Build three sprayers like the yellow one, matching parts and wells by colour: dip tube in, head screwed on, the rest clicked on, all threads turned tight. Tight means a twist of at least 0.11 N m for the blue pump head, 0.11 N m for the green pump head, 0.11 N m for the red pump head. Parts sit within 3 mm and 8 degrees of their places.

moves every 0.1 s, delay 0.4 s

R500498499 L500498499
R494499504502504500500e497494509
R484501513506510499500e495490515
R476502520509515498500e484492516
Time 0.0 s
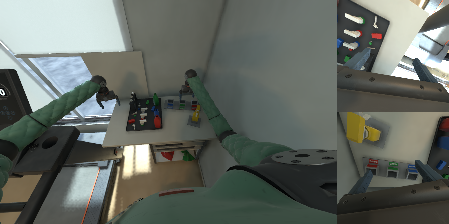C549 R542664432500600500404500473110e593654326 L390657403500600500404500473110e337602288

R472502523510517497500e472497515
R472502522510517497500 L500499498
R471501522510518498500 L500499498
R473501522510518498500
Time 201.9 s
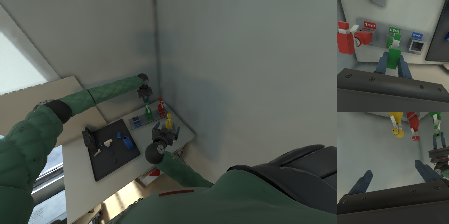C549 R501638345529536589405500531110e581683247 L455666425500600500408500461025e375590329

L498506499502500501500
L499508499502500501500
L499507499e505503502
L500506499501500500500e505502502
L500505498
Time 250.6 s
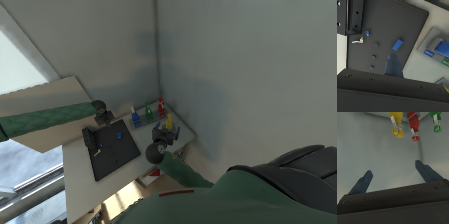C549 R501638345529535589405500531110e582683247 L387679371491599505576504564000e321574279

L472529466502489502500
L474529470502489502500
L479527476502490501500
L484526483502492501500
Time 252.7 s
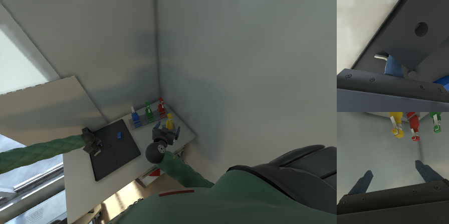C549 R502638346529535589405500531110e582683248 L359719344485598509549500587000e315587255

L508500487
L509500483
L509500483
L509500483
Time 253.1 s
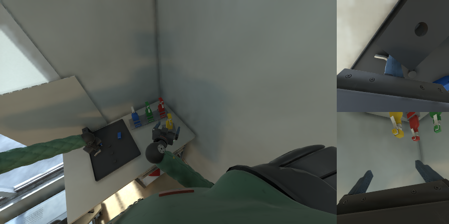C549 R501638346529535589405500531110e582683248 L359719344485598509549500587000e315587255

L509500484
L508500484
L508500485
L505500491
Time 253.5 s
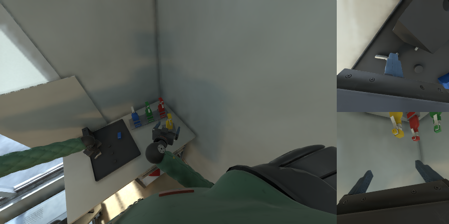C549 R501638346529535589405500531110e582683248 L362719338485598509549500587000e314587252

hold
L501500499
hold
L501499498499501500500
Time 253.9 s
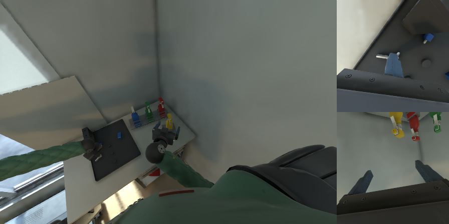C549 R501638346529535589405500531110e582683248 L365719332485598509549500587000e313587249

L501492498498508500500
L501485498497517500500
L500484497495527499500
L500489495494532499500e497485504
L500491495494534499500e498485507
L501492494494535499520
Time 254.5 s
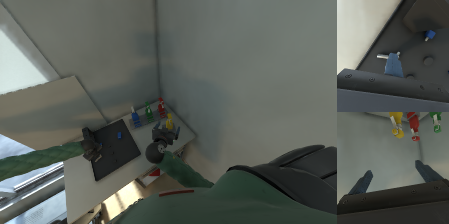C549 R501638346529535589405500531110e582683248 L365717332485599508555501584000e313587248

L501492494495535498500
L500493493495536498500
L499492494496536498500
L499493493496535497500
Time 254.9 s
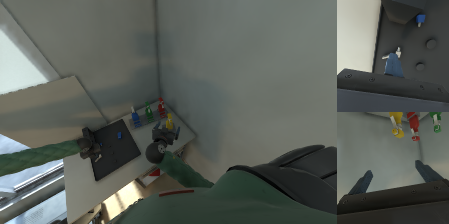C549 R501638346529535589405500531110e582683248 L364713330490599506586506551000e311580249

L499493493497533497500
L500495493497530498500e499490504
L500496495498526498500
L501498496498521498500
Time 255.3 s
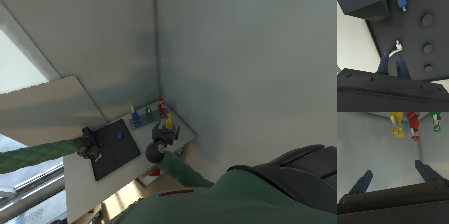C549 R501638346529535589405500531110e582683248 L364711328495600503600505503020e310576248

L500499497499513499500
hold
L501498499
hold
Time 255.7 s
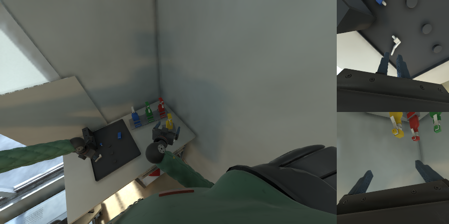C549 R502638346529535589405500531110e582683248 L363710326499600501593501463020e309572248

hold
hold
L502503501494500503500
L502507502488500505500
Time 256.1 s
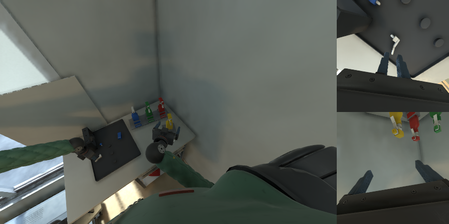C549 R502638346529535589405500531110e582683248 L363710325500600500590500456020e309571248

L503515502488500506500
L501522499492500504500
L500524496496500502500
L499519495498500501500
L500511496
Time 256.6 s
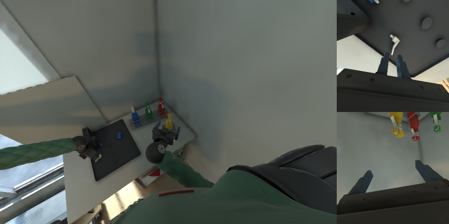C549 R502638346529535589405500531110e582683249 L364711326497600495590500456020e311572255

hold
hold
L501498500500500500480
hold
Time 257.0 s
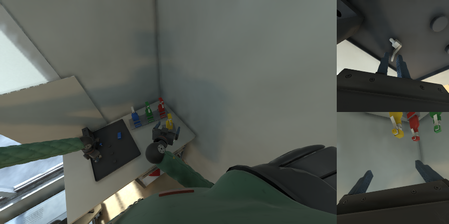C549 R501638346529535589405500531110e582683248 L363721324493598484590500456020e314577261

hold
hold
hold
hold
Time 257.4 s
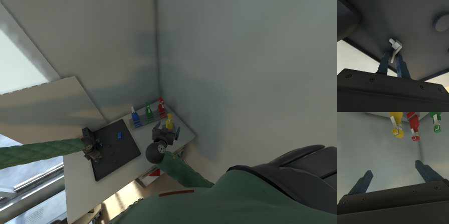C549 R502638346529535589405500531110e582683248 L363722325492598484590500456020e315578262

L503488501501493500500e498495498
L505478503502485499500e496491494
L507476506503476498500
L510482508503470497500
L512486511503466496500
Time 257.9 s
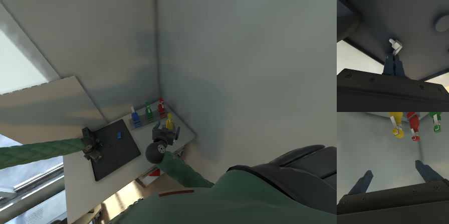C549 R501638346529535589405500531110e582683248 L363722325493598484590500456004e315578262

L513487513502464495500
L513488513501465495500e500502498
L513489514499465495500
L514489515498465495500
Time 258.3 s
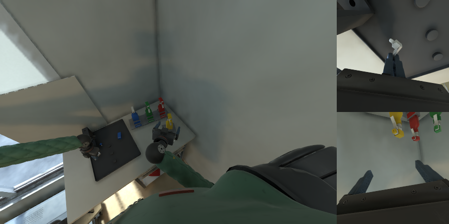C549 R501638346529535589405500531110e582683248 L365714327499599486599498485004e312575257

L514490514498466494500
L514489514497466494500
L514490513496466494500e501503502
L515490514494465493500e502502506
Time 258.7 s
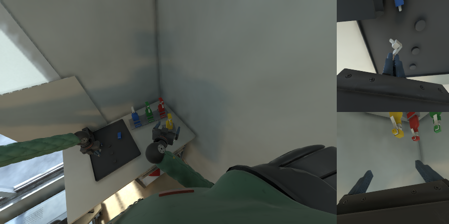C549 R502638346529535589405500531110e582683248 L370710333512599490594492534004e312576255

L515490515493466493500
L514490515492466492500
L514491515492467492500
L514491514491467492500
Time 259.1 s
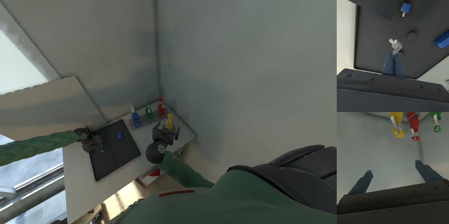C549 R502638346529535589405500531110e582683248 L376707338524597494566488574004e312578254

L515491514490468492500e503505507
L514491515489469491500e503503508
L514491516488468490500e504505509
L514491515487469490500
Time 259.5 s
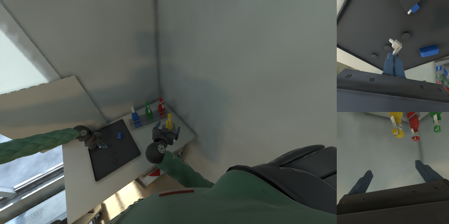C549 R501638346529536589405500531110e582683248 L381703344536593498523493597004e312579254

L515491514486470490500
L514491514485471490500
L514491515484470489500e505507511
L514492515484471489500e505505512
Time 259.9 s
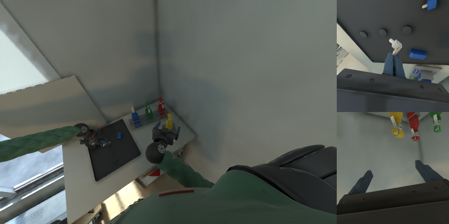C549 R502638346529535589405500531110e582683248 L387700351547588503478509597004e313580257

L514492515483472489500
L514492515482473488500
L515491515481473488500
L515492514480474488500
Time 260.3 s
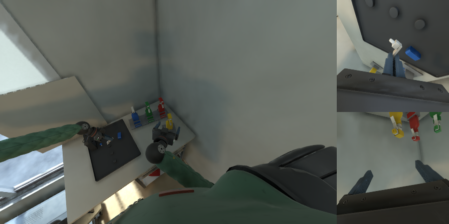C549 R501638346529535589405500531110e582683248 L392697357557582507443534575004e315582259

L514491515480475487500e506505512
L513492515479475486500
L514492515479476487500
L514493515478477487500
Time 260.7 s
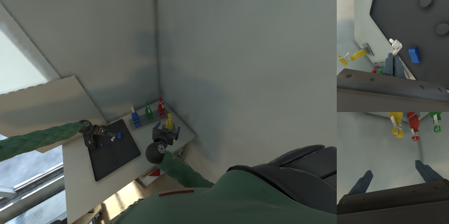C549 R501638346529535589405500531110e582683248 L398695363566574511428559537004e316584262

L514492515478479486500
L514492515476479485500e509524503
L514493515475479485500e511535497
L514493514476480485500e512538494
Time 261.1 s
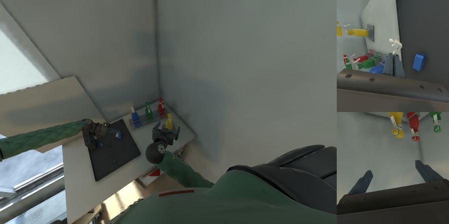C549 R501638346529535589405500531110e582683248 L403692370575565515436576490004e318586266

L513492515476481485500e513536496
L514493515474482484500e515535500
L514494515474483484500e516533501
L514494515474484484500e518534501
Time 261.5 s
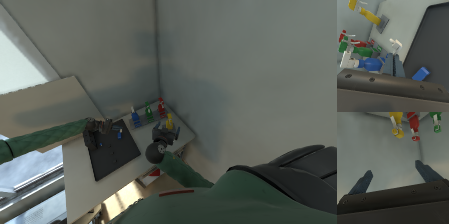C549 R501638346529536589405500531110e582683248 L408690376582555517460576448004e321594267

L514494516473485484500e520537500
L514494516472486483500e522537501
L513495515472487483500e522534503
L513495515472488483500e524533504
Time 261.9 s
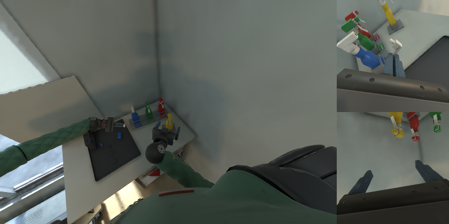C549 R501638346529535589405500531110e582683248 L413687382587544521492556417004e326606265

L513496515472489483500e524531505
L513497515473490483500e526532505
L512498514475491484500e527531505
L511501511477493485500e526528505
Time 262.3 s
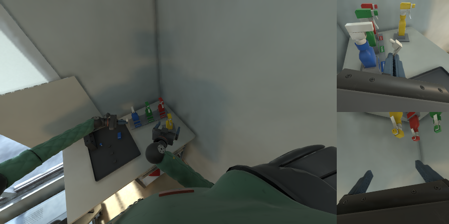C549 R501638346529535589405500531110e582683248 L418686389592532524519518403004e333620264

L508501509480495488500e524523505
L505501505488497493500e517516505
L503499502
hold
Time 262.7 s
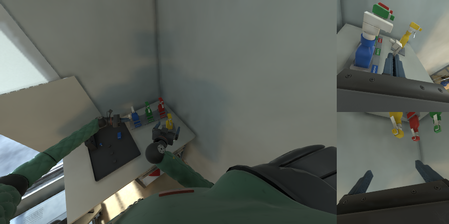C549 R501638346529536589405500531110e581683248 L423685395594520526531474409004e342632265

hold
L509498503500498500500
L516498506500496500500
L518498507500496500500
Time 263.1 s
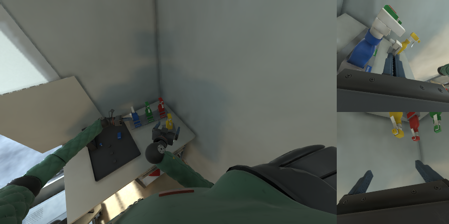C549 R501638346529535589405500531110e581683248 L425686398595515528531454417004e348638265

L514497506
L509496504
L503497503
L499498503
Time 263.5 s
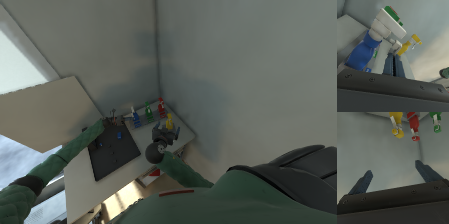C549 R501638346529535589405500531110e581683248 L429686399594515531534454418004e349639265

L499498504
L498498505499500500500
L498498506498500499500
L498497507498500499500
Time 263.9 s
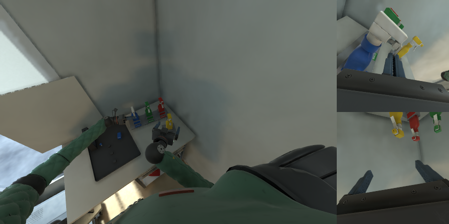C549 R501638346529535589405500531110e581683248 L431685401594515532535454418004e350640266

L499496506498500499500
L499497504498500499500
hold
hold
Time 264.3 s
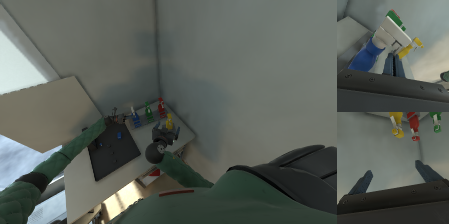C549 R501638346529535589405500531110e581683248 L430685404594514531534452419004e351640268

L501499497502500501500
L502500496503500502510
hold
L502499498
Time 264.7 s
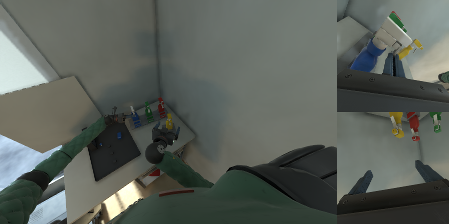C549 R501638346529535589405500531110e581683248 L429685405594514531534450420004e352639270

hold
L501498499
L494497497
L486496494
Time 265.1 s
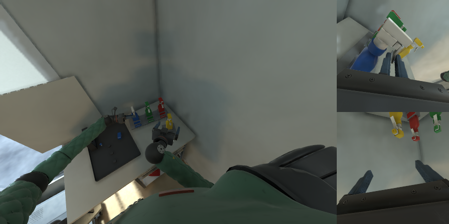C549 R501638346529535589405500531110e581683248 L429685404594515531534453419014e352640269

L480496492e493494496
L481495492501500500540e493495497
L485493497506500501540e498499498
L491492503511499501540e505505500
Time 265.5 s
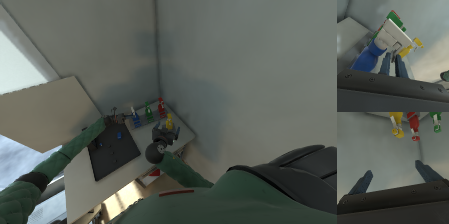C549 R501638345529535589405500531110e581683248 L427685404594515531535453419014e351639269

L495490509516498502540
L498490512519498502540
L501490513519498502540
L504491512516498501540
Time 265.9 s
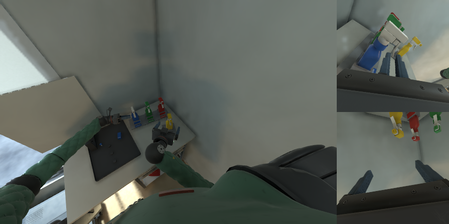C549 R501638346529535589405500531110e581683248 L420683402594513532535457417014e348638266

L511494511511499501524
L517496510506499501500
L518497508
L515498506501500500460
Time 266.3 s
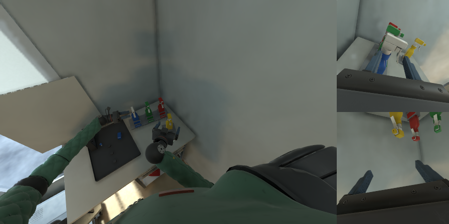C549 R501638346529536589405500531110e581683248 L419680407592507537538480410064e352642265

L510499503
L505499501
L503499500
hold
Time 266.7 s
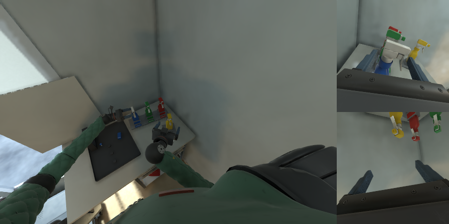C549 R501638346529535589405500531110e581683248 L425679411592504539539487409078e357645268

hold
hold
hold
hold
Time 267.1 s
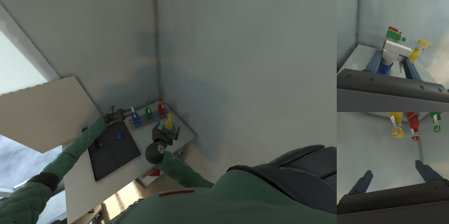C549 R501638345529535589405500531110e581683248 L427679412592504539539488409054e358645269

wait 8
L501498499500500500520
hold
hold
hold
hold
L492498495499500501500
L477498488499500503500e485490493
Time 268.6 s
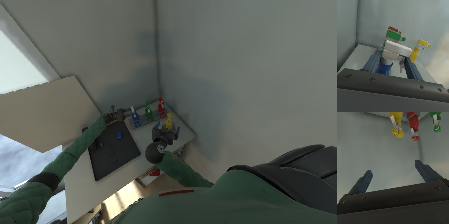C549 R501638345529535589405500531110e581683248 L427679412592504539539487409071e358646269

L466502480497499512500e469478487
L464507475495499523500e455463485
L468511472492500530500e451452488
L468513470491500532460e453446492
L469514469491501533460
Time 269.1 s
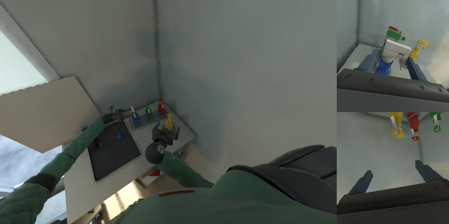C549 R501638345529536589405500531110e581683247 L422679410592506539539487409074e355644267

L469514468491502533460
L469514467490502533460
L468514466489502532465
L467514466489503532500
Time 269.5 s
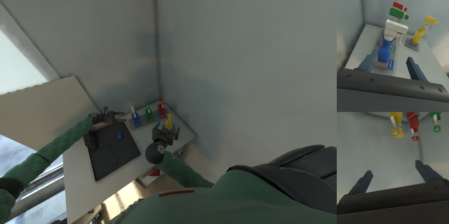C549 R501638346529535589405500531110e582683248 L409684400583542537543494410074e336626261

L466514466489503533500
L467514466488503533500e495478512
L467514466487503532500e498482515
L468513468487504531500
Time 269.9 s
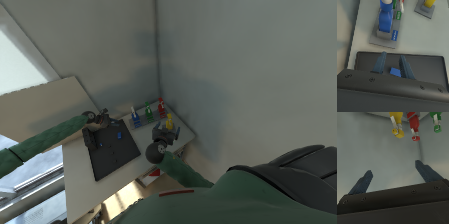C549 R501638346529535589405500531110e582683248 L395691387556578528542503409034e323605259

L468513468486504530500
L471512470487503528500
L475512474488503526500
L479512479488503523500e511504522
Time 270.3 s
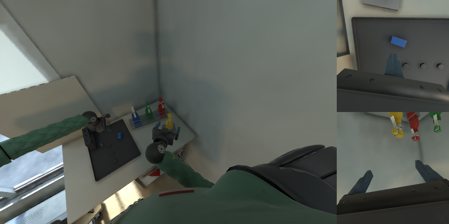C549 R501638346529535589405500531110e582683248 L381697374516598513536507407000e320595262

L484512484490502519500e512505523
L490508490493501512500
L497505494496500506500
hold
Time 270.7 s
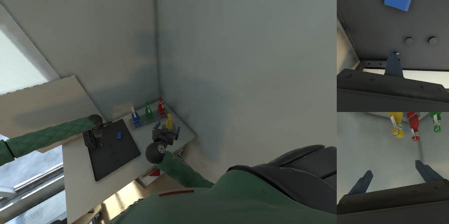C549 R501638346529535589405500531110e582683248 L368702362477597497530504405000e321593267

hold
L502498499
hold
hold
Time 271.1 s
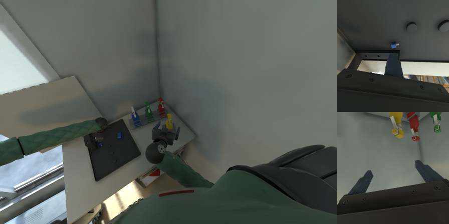C549 R501638346529536589405500531110e582683248 L362706357460591489528500404000e324594272

L502499500
hold
hold
L501500499
L496509497
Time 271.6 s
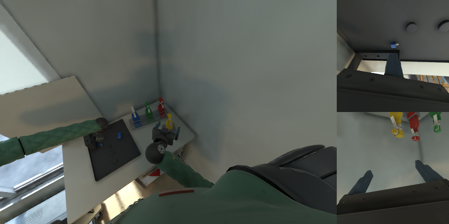C549 R501638346529535589405500531110e582683248 L362707358459591488528500404000e324594272

L491519496
L489523495
L490519497
L493514497
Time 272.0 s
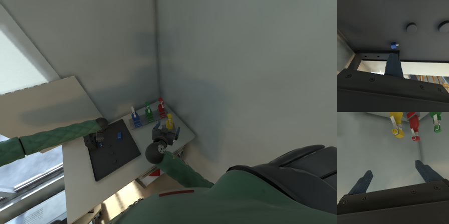C549 R501638346529535589405500531110e582683248 L362707358459591488528500404000e324595273

L497510498
Le503502505
hold
hold
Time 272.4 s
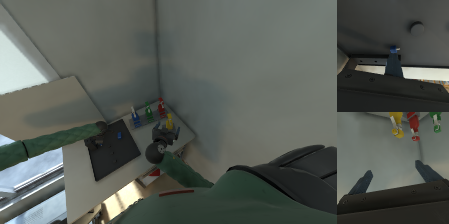C549 R501638346529535589405500531110e582683248 L358716356459591488528500404000e325598271

hold
L506500504
L512500508
L516500511
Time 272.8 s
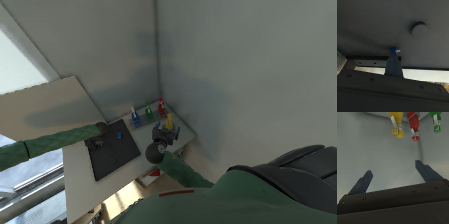C549 R501638346529535589405500531110e581683248 L357718356459591488528500404000e325599272

L500500499500500500510
L501498500500500500505
L501498500
hold
hold
